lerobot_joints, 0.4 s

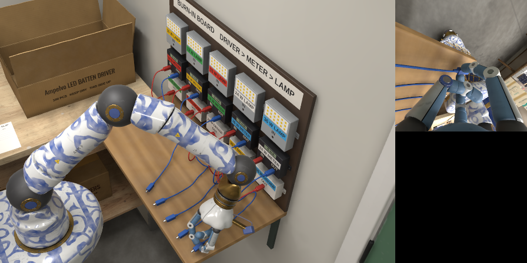R joints 14 42 -28 86 2 77 137, 394 -285 29, -44 -1 -90, -90 -6 44, 18, tips 0 28 100, 12 2 143, -10 4 143. Torso joints 526. Base. Camera 25 -831 1053, 40 61 -68, 85 -53 2
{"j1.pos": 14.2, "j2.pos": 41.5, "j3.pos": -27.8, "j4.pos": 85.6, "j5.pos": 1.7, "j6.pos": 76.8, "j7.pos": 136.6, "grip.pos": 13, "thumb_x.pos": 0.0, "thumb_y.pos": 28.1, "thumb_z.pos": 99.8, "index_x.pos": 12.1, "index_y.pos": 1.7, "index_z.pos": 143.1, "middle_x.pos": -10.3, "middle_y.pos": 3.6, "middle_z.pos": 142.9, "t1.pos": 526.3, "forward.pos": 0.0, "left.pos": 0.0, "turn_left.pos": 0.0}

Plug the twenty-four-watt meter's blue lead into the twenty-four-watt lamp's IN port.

{"j1.pos": 17.7, "j2.pos": 26.6, "j3.pos": -20.4, "j4.pos": 88.2, "j5.pos": -0.2, "j6.pos": 77.6, "j7.pos": 104.2, "grip.pos": 2, "thumb_x.pos": 0.0, "thumb_y.pos": 28.0, "thumb_z.pos": 99.8, "index_x.pos": -1.6, "index_y.pos": 0.3, "index_z.pos": 136.1, "middle_x.pos": 3.6, "middle_y.pos": 2.5, "middle_z.pos": 135.5, "t1.pos": 526.3, "forward.pos": 0.0, "left.pos": 0.0, "turn_left.pos": 0.0}
